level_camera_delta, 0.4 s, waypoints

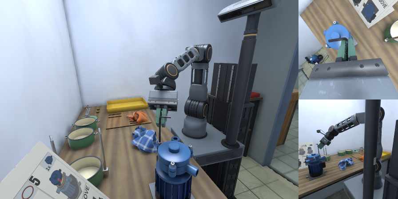R 32 197 385, -17 71 -69, -97 0 24, 5. Base. Camera 445, -1 30 95, 100 2 0

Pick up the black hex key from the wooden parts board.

R502502499503500504495 B500500500
